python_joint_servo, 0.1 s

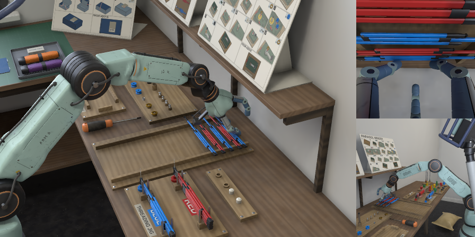R joints -13 29 72 -19 31 -36, 734 126 39, 60 0 -80, 39 88 29, 66, tips 0 -41 147, 35 21 147, -36 21 146. Torso joints 25. Base. Camera 73 -1149 952, 29 80 -53, 93 -36 -4
arm.servo_j([-0.224, 0.501, 1.254, -0.332, 0.537, -0.635])
arm.gripper.move(0.066)
arm.move_thumb(0.000, -0.041, 0.147)
arm.move_index(0.035, 0.021, 0.147)
arm.move_middle(-0.036, 0.021, 0.146)
torso.move(0.025)
base.move(0.000, 0.000, 0.000)

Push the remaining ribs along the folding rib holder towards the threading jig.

arm.servo_j([-0.232, 0.441, 1.363, -0.373, 0.495, -0.586])
arm.gripper.move(0.067)
arm.move_index(0.035, 0.020, 0.147)
